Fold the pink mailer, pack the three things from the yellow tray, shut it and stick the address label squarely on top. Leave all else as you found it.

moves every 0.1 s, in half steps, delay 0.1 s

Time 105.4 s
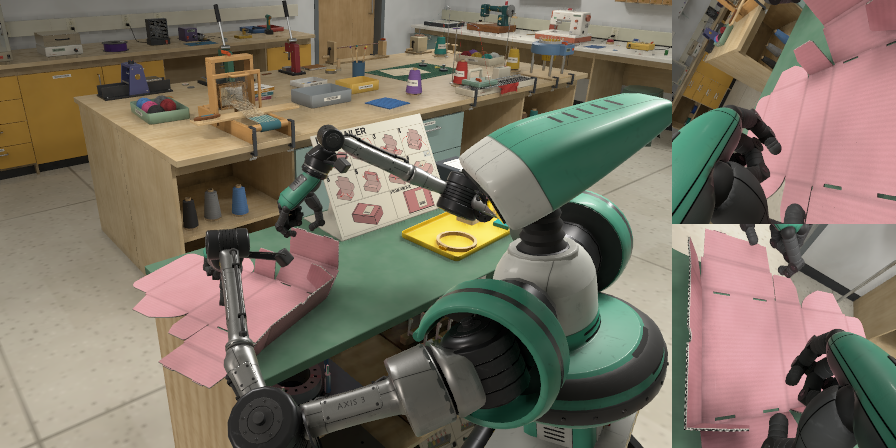C526 R484645537515599502407515468016t517525606i517569608m506544574r490540566l479539559e574628553 L448656496479597513512516402034t515486612i515419615m506457574r490460566l479461559e481645389

R501514476502538496500 L511500458511468491500t500497499i500504499m500500499r500500499l500500499
R499516474502538496500 L513500460511468493500t501502497i500497498m500500501r500500501l500500501
R499518474502538496500 L515500460511466493500t500500501i500500499
R499520474501538494500 L518500462511466493500t501496499i501505497m500500498r500500498l500500499
R499520474503540494500e489494493 L520502461511464493500t500500499i500500498m500500501r500500501l501500500
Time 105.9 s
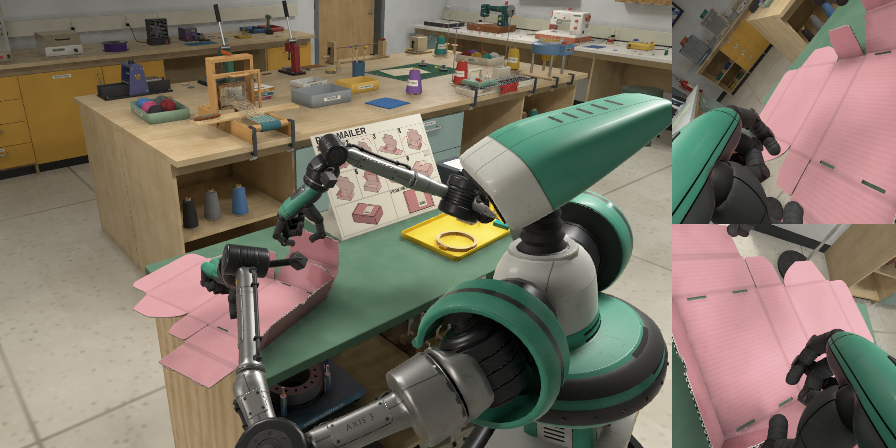C526 R484648532519598498402519497018t517524606i517570608m506544574r490540566l479539559e574629553 L451656486481597517537524410030t516484610i515421611m506457574r490460566l479461559e484646378

R497522472503540494500 L522502463511464493500t500498499i500502500m500500499r500500499l500500499
R496522470503538494500 L526502465511464493500t500503498i500498498m500500501r500500501l500500501
R497520476501530494500 L523500473509472493500t500500499i500501499e511490473
L512502486505484495500t500495499i501505497m500500498r500499498l500500498
R500502498500504500500 Lt500501500i500501499m500500501r500500501l501500500
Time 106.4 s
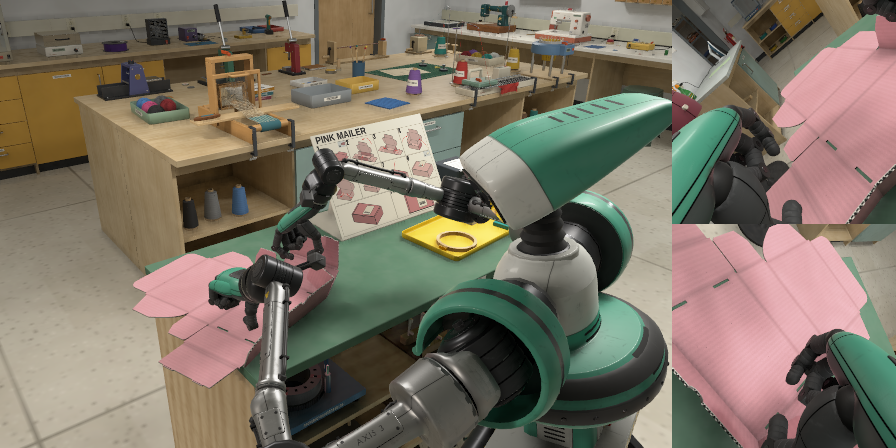C526 R483653525523597493407524529018t517524606i517570608m506544574r490540566l479539559e570628550 L456656478480596522563529428028t516484608i516424608m506457574r490460565l478461559e488644369

Lt501501499i500498500r500500501
Li499496500
Lt500501499l500500501
Li500499500
R502498498
R505498495
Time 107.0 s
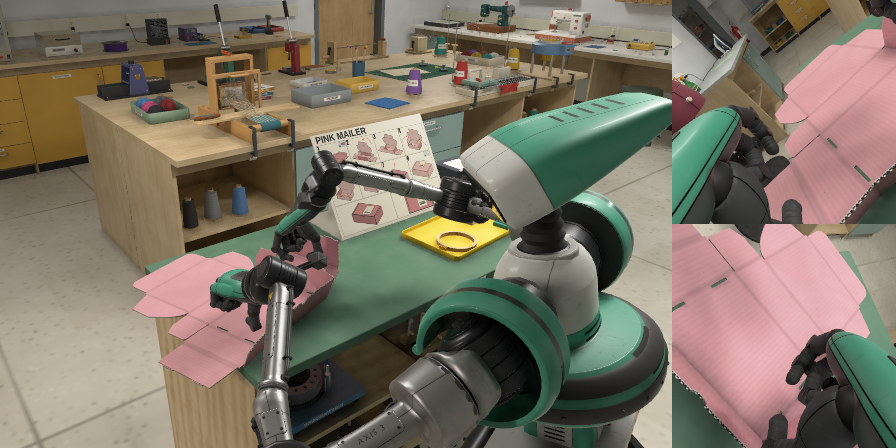C526 R483654524523597492408524531018t517524606i517570608m506544574r490540566l479539559e570628550 L457656477481596522565529430029t516483607i516423607m506457574r490460566l479461560e488644368

hold
hold
hold
Rt500499501i500502501m500500501
Rt500491509i499512504m499502509r500500503l500500501
Rt500472515i500535508m498523533r498507526l501499514
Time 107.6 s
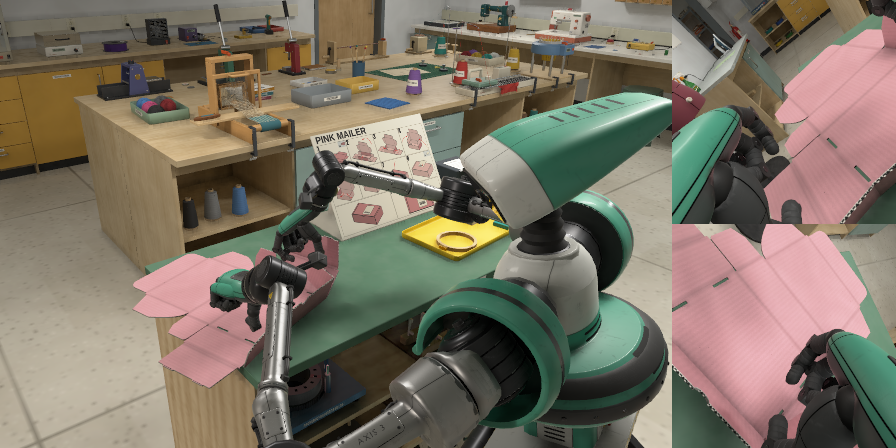C526 R484653524523597492408524531019t517523607i517571608m506544575r490540566l479539559e570628550 L457656477481596522565529430029t516483607i516423608m506457574r490460566l479461560e488644368

Rt499454508i502548502m497561539r496540547l498516538
Rt497454495i505540497m499576525r498581537l493557541
Rt497466485i504524492m500566501r499583512l489584511
Rt497483488i503513494l490569488
Rt500494493l497535479
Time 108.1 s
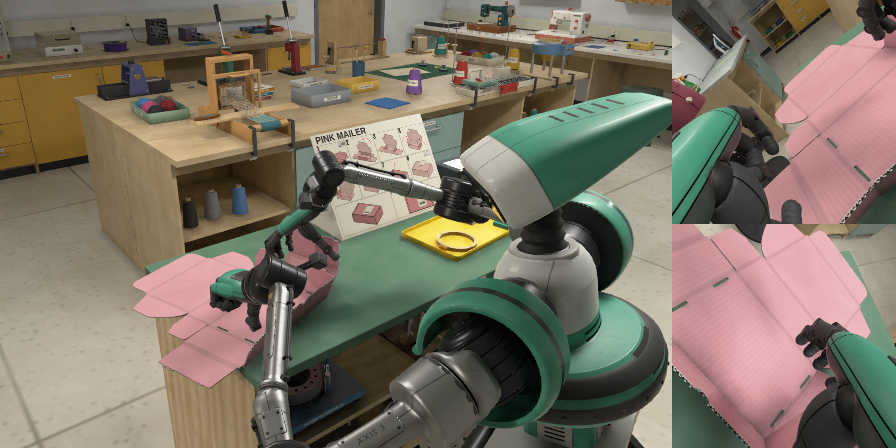C526 R484653524523597492408524531096t514465608i521626609m504627610r487625608l469615593e570628550 L457656477481596522565529430029t516483607i516423608m506457574r490460566l479461560e488644368

Rt501498498r500506496
R502500498t501504504i500496504m500496504r500498503l503499501 L506508497
R507500495t500504503i500497502m500499501 L513526494
R511502493500500498500t500501500i500498501m500499501r500499501l501499502 L515534492
R511504491t500503503i500495504m500496504r500496503l501497504 L509522495
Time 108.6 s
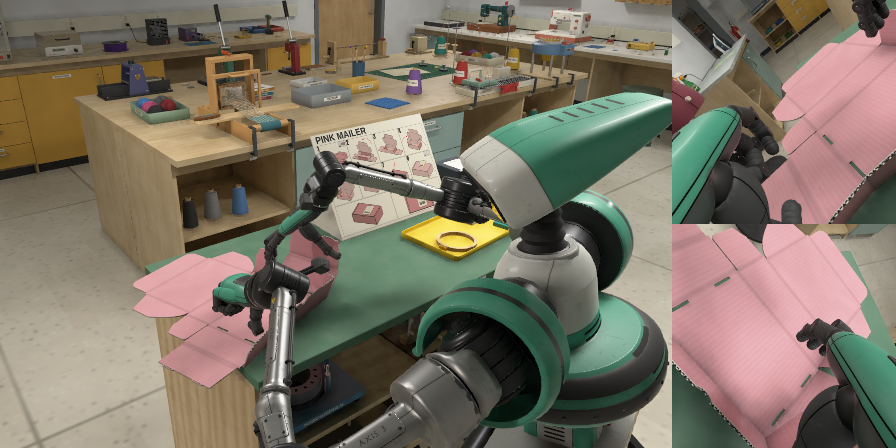C526 R485654523523597492408524531096t515467609i521626610m504628610r488627608l470622587e571629550 L458660477481596522565529430029t516483607i516423608m506457574r490460566l479461560e489644366

R509506491t500508507i500490509m500490509r500494504l502492507 L504506498
R509510493500500498500t500510508i500490508m500488509r500489508l501495505
R507514495t500510506i500488508m500488508r500488509l501493506
R507518495500500498500m500494503l500497503
R505520495498500498500t500504502i500494503m500495503r500495503l500493506
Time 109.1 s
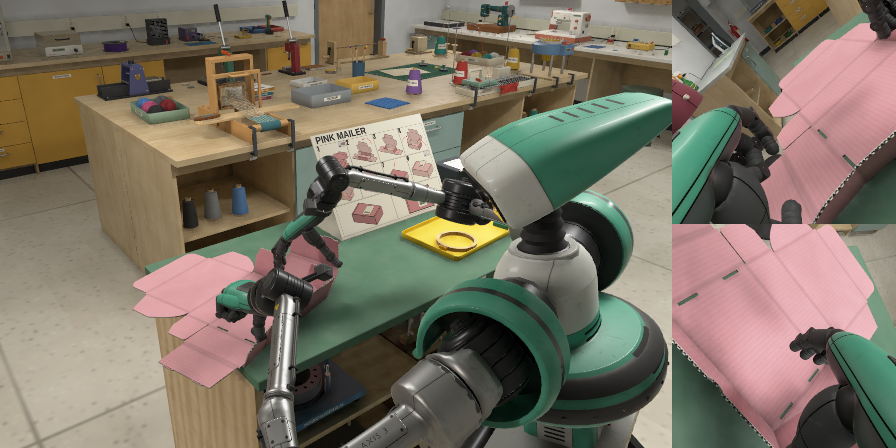C526 R487657521524597492408526530096t515478618i521613620m504614621r488614618l472613596e572630551 L459661476481596522565529430029t516483607i516423608m506457574r490460566l479461560e489644366

R504524498498500496500t500503502i500496502m500495503r500495503
R502528500t500505503i500496503r500495503l500495503
R502532500500500496500i500499500m500499500l500496503
R500540500500500496500t500508502i500493503m500495502r500498501
R494552503499500494500t500503502i500499501m500498501
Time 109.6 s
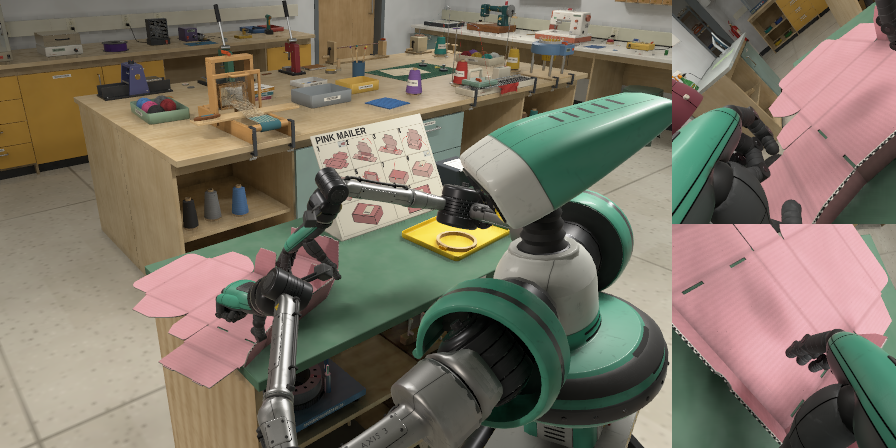C526 R488664521527596491409529530096t515486621i521607623m504609623r488608621l471607601e572634551 L459661476481596522565529430029t516483607i516423608m506457574r490460566l479461560e489644366

R489554507t500507502i500496502m500498501
R483544510498500496500t500497499i500502499
R479528513t500499500 L500500500
R480518515
R482514514500500498500i500501500
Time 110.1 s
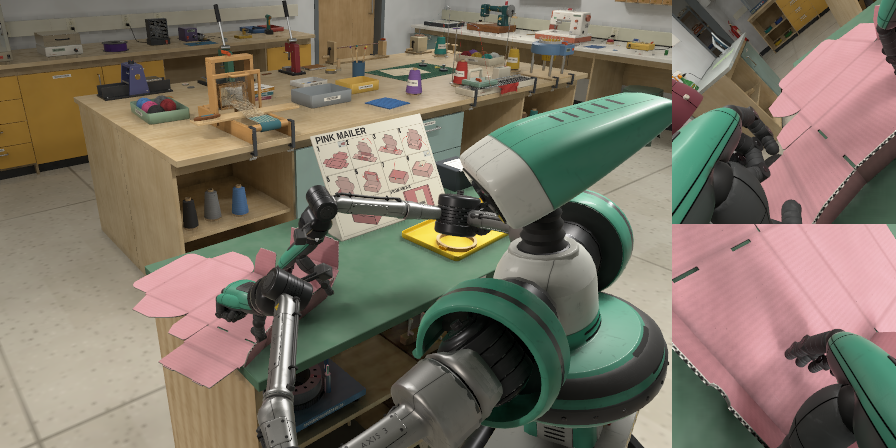C526 R483674524530595490410532530096t515486622i521607623m504607624r488608621l471606601e570637548 L459661476481596522565529430029t516483607i516423608m506457574r490460566l479461560e489644366

R485514510
R489518505500500496500
R495524505500500496500m500502500
R496526504499500494500t501506502
R498526502t501508503m499506501
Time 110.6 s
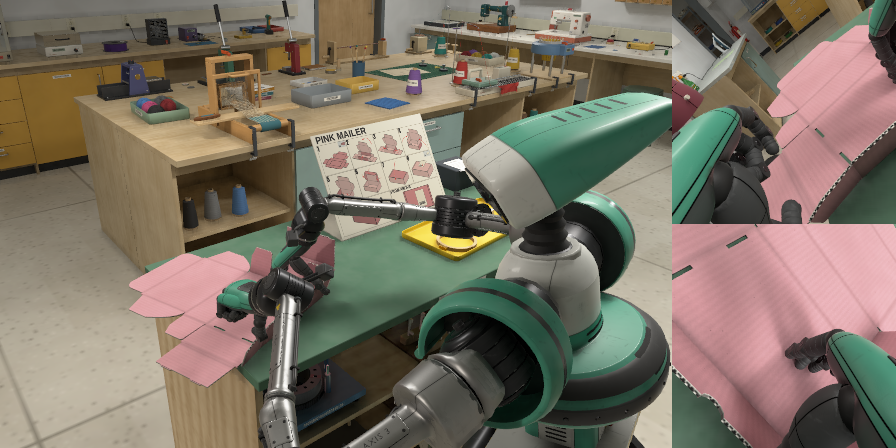C526 R481675525532594490410533529096t514481620i521607624m505603624r488608621l471606601e568637546 L459661476481596522565529430029t516483607i516423608m506457574r490460566l479461560e489644366

R500526502t501509503m499507501
Rt501510503m499509501
Rt502511504m499511501
Rt502511504m499512500
Rt502511504m500513500
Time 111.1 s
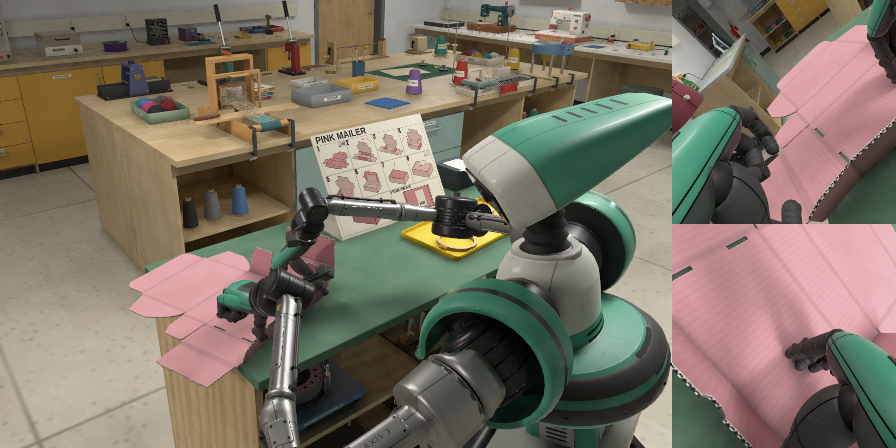C526 R481675525531595490410533529096t514482621i521607624m504602625r488608621l471606601e568637546 L460661476481596522565529430029t516483607i516423608m506457574r490460566l479461560e489644366

Rt502512504m500514499 L493502505
Rt502514504m500514498 L491504507
Rt502514504m500515498 L489504507
Rt502514504m499516498
Rm499516497
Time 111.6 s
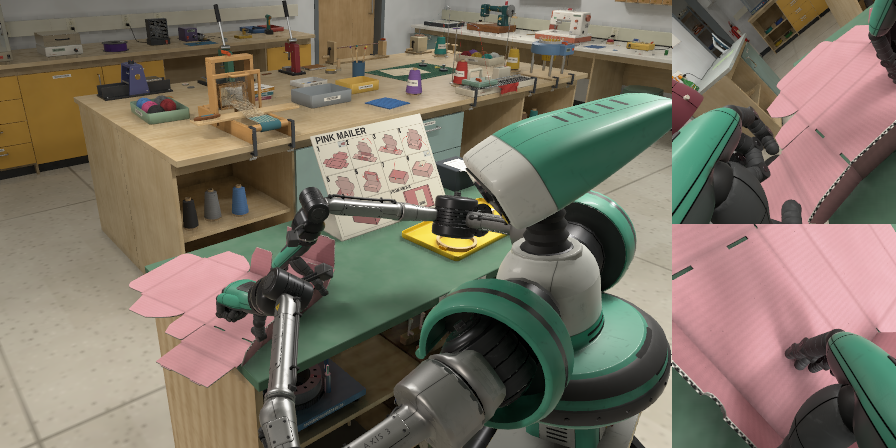C526 R481675525531594490410533530096t515486622i521607624m504604625r488608621l471606601e568637546 L459661476481596522565529430029t516483607i516423608m506457574r490460566l479461560e489645366

Rm499517497
Rm499518497
Rm499518496 L496510502
Rm499519496 L505538505
Rm499520496 L513566507498498500500
Rt502512504 L511570509
Rm500521495 L501550510500500500500
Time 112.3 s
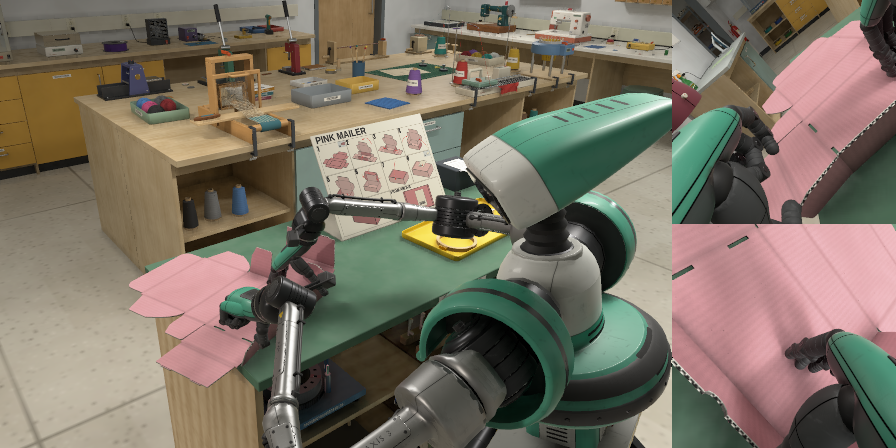C526 R481675525531594490410533529096t515486622i521607624m504604625r488608621l471606601e568637546 L461667477480596522565529430029t516483607i516423608m506457574r490460566l479461560e490647366

L483524512504506502500
Rt503514504m500522495 L470504518509512505500
R496530504497502494500m499522494 L459492525511520509500
L459490531513528509500
Rt502512503 L466490532513534507500
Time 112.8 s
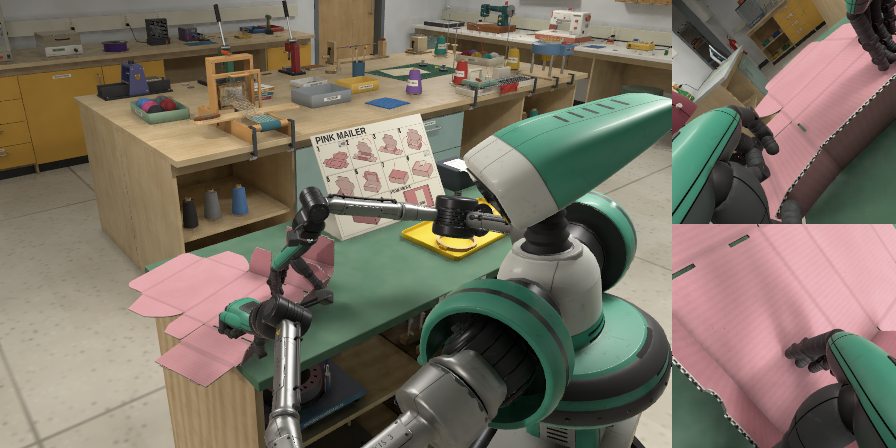C526 R481675524531594490410533530096t516488623i521607624m504608625r488608621l471606601e568637546 L457671481478593529557536426029t516484607i516423608m506457574r490460566l479461560e491648365

L476492533513536505500
Rt501509502 L482494534511536505500
R499530506t500507501 L486496534508536503500
Rt499505501m501515497 L488498536504538502500
Rt499504501m501514497 L492500537502538502500
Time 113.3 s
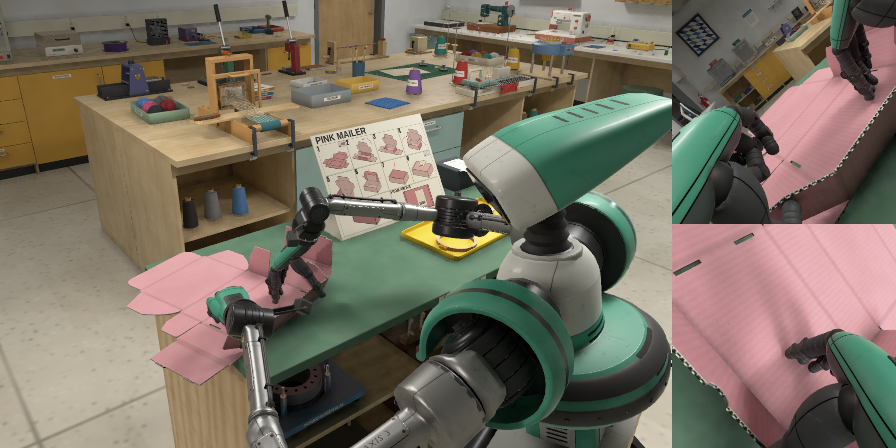C526 R481675525531595490410532530096t517492624i521607624m503611623r488608621l471606601e568637546 L453669489486589543530545416029t516484607i516423608m506457574r490460566l479461560e489646368

Rt499502501m501513497 L499500540502538500500
Rt498502501 L504502538500538498500t501499500
Rt498502501m500513498 L508502537500538498500
L512504537500538498500e486514552
Rt498505501m500512498e498500498 L516504536500538498500
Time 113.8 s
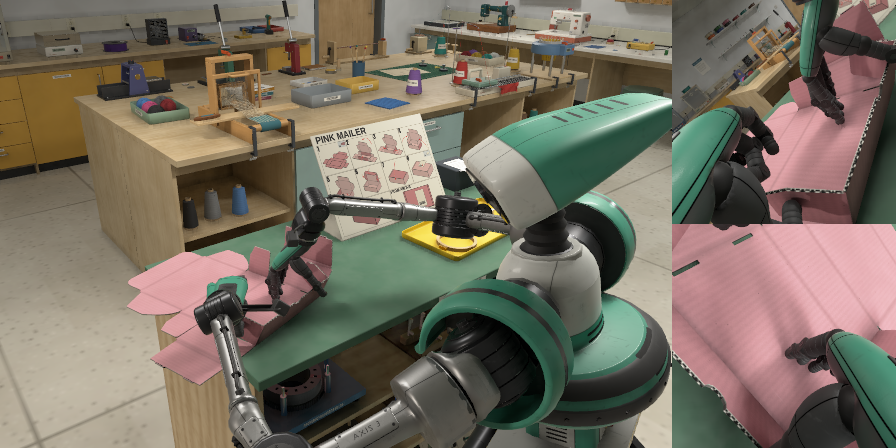C526 R481675525531595490410532531096t516487623i521607624m504610624r488608621l471606601e568637546 L455668497501589546501546411029t516483607i516423608m506457574r490460566l479461560e485650380

L518506536500538498500t500500499
Rt498505501m501512498 L524506533500538498500
Rt497503501m500512498 L532508530500538500500
Rm500512498 L539508526500538500500
L545510521500536498500
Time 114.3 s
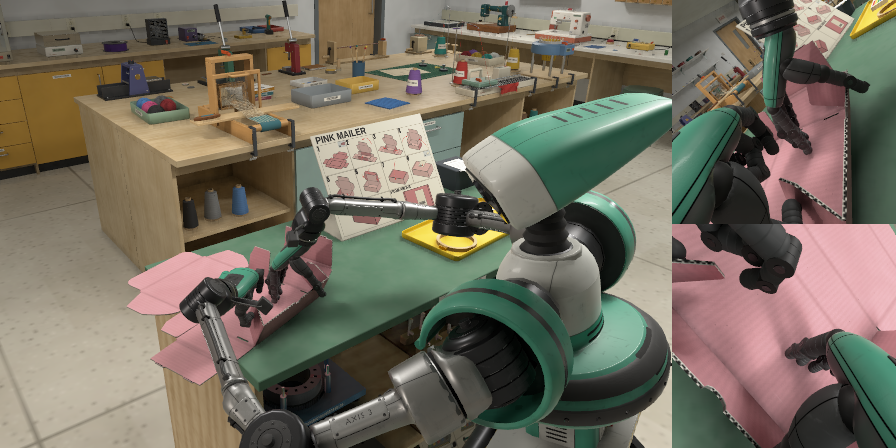C526 R481675525530595490410531531096t516487623i521607624m504609624r488608621l471606601e568636547 L463669504516589543472546416028t516483607i516423608m506457574r490460566l479461560e483653393

Rt497505501m500511498 L550514516500530498500
L548516514500520500500t499500500
L531508510498510502500t499501500
Rm500511499 L501490510495498505500
L464470516491486509500
